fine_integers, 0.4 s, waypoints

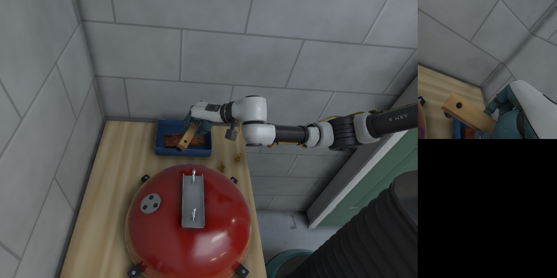R 543 -495 180, 30 -19 -93, 75 -55 36, 12, tips 15 26 125, 15 61 126, 7 44 63, -10 42 56, -22 42 51. Base. Camera 701 78 808, -24 -62 -74, -96 25 11
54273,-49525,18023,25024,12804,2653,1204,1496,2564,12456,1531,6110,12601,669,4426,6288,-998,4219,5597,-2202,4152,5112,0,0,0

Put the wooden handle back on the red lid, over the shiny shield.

59801,-35448,24807,23606,16596,2663,0,1700,4486,11944,1830,4265,11960,660,4425,6275,-1016,4168,5632,-2165,4153,5102,2,-1,-1
